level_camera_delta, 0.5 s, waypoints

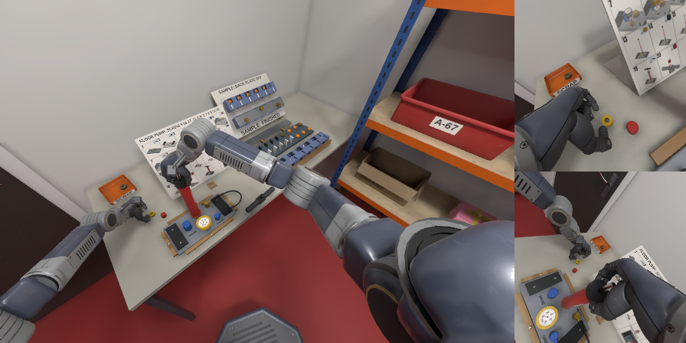R -259 501 413, 0 100 0, -96 0 29, 39, tips 15 20 124, 24 74 125, 6 73 125, -10 40 62, -21 40 56. L -461 716 413, 29 94 18, 53 0 -85, 20, tips 17 -22 106, 17 -71 107, 7 -43 74, -10 -40 66, -21 -39 60. Base. Camera 1499, 0 74 67, 100 0 0

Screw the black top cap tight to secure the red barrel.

R500501499500611500485t504536488i498480495m499481494r500500496l500501496 L499500500500500500499t500499500i500500500m500500500r500500499l500500500 B500500500
